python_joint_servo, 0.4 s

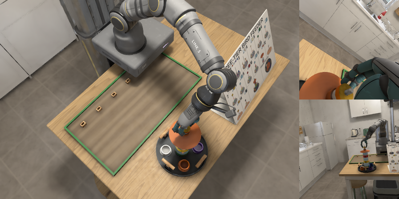R joints -6 44 -32 65 -15 77 95, 527 -217 266, 0 0 -100, -35 -94 0, 24, tips 8 21 104, 22 57 105, 5 58 105. Torso joints 558. Base. Camera 652 -477 1001, -35 32 -88, 76 64 -7
arm.servo_j([-0.100, 0.775, -0.567, 1.134, -0.269, 1.340, 1.663])
arm.gripper.move(0.024)
arm.move_thumb(0.008, 0.021, 0.104)
arm.move_index(0.022, 0.057, 0.105)
arm.move_middle(0.005, 0.058, 0.105)
torso.move(0.558)
base.move(0.000, 0.000, 0.000)

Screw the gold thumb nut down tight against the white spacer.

arm.servo_j([-0.087, 0.468, -0.473, 1.573, -0.429, 0.784, 1.188])
arm.gripper.move(0.036)
arm.move_thumb(0.012, 0.014, 0.104)
arm.move_index(0.021, 0.063, 0.105)
arm.move_middle(0.005, 0.063, 0.105)
